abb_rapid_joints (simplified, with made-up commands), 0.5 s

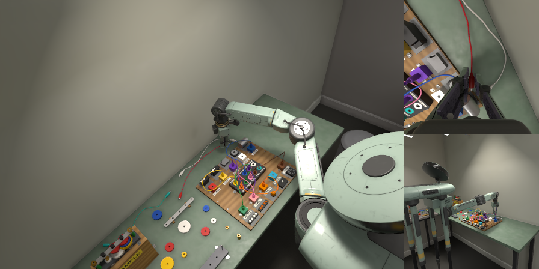R joints 58 110 -98 76 -69 87 139, 795 -194 69, 1 1 -100, 84 -54 0, 12. Torso joints 583. Base. Camera 157 437 1129, 53 -42 -73, -72 -68 -14
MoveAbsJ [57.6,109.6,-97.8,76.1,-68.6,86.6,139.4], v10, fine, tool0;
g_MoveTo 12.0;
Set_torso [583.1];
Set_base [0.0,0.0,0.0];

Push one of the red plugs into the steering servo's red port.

MoveAbsJ [55.1,115.4,-88.8,68.2,-59.8,94.6,131.5], v300, fine, tool0;
g_MoveTo 9.5;
Set_base [-0.1,-0.1,0.0];
